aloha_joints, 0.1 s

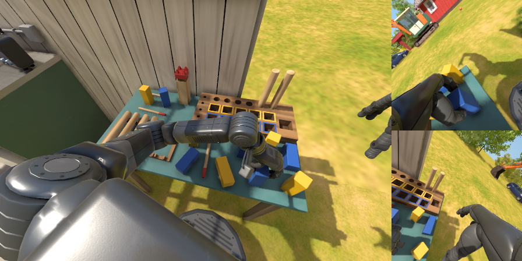R joints 84 46 -51 124 65 -108 63, 438 -184 332, 0 0 -100, 100 0 0, 96, tips 15 -12 123, 23 106 124, 6 106 125, -10 40 67, -21 39 60. L joints 49 22 -61 116 53 -76 2, 358 -47 100, 0 0 -100, -28 96 0, 40, tips 15 -19 124, 24 -74 125, 6 -73 125, -10 -40 63, -21 -39 57. Torso joints 262. Base. Head 31 50. Camera 91 38 602, 50 33 -80, 51 -86 -4
[0.860, 0.376, -1.063, 2.023, 0.926, -1.333, 0.030, 0.41, 0.015, -0.019, 0.124, 0.024, -0.074, 0.125, 0.006, -0.073, 0.125, -0.010, -0.040, 0.063, -0.021, -0.039, 0.057, 1.469, 0.807, -0.884, 2.167, 1.139, -1.883, 1.101, 1.00, 0.015, -0.012, 0.123, 0.023, 0.106, 0.124, 0.006, 0.106, 0.125, -0.010, 0.040, 0.067, -0.021, 0.039, 0.060, 0.262, 0.000, 0.000, 0.000, 0.534, 0.876]

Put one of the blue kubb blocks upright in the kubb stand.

[0.928, 0.359, -1.021, 2.041, 0.990, -1.401, 0.061, 0.26, 0.016, -0.040, 0.119, 0.023, -0.062, 0.123, 0.005, -0.062, 0.121, -0.010, -0.040, 0.060, -0.020, -0.040, 0.054, 1.468, 0.807, -0.884, 2.166, 1.139, -1.883, 1.101, 1.00, 0.015, -0.012, 0.123, 0.023, 0.106, 0.124, 0.005, 0.106, 0.125, -0.010, 0.040, 0.067, -0.021, 0.039, 0.060, 0.262, 0.000, 0.000, 0.000, 0.533, 0.876]
